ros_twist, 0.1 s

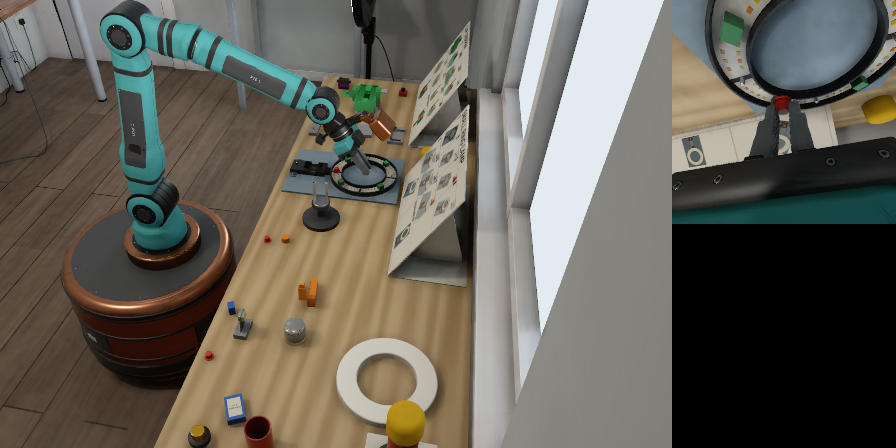R 728 -249 69, 51 -23 -83, 41 91 -1, 13. Camera 426 -1578 1029, 12 75 -65, 99 -16 0

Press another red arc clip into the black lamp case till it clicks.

twist: {linear: {x: 0.186, y: 0.026, z: -0.038}, angular: {x: -0.01, y: -0.01, z: 0.16}}
gripper: {position: 0.000}
